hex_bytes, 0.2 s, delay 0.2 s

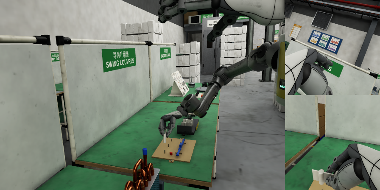R 103 453 1078, -24 84 -48, -93 -6 36, 0, tips 17 42 134, 26 56 135, 6 58 135, -11 45 62. L 96 -51 428, -54 33 77, 82 40 40, 104, tips 9 10 133, 25 -112 135, 6 -113 135, -11 -113 131. Base. Camera 557, -1 21 98, 100 5 0

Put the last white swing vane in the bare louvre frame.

8098037E2800800800FEF800800800800800800800800800800800800800800800800800800000800800800800800800800800800800800800800800800
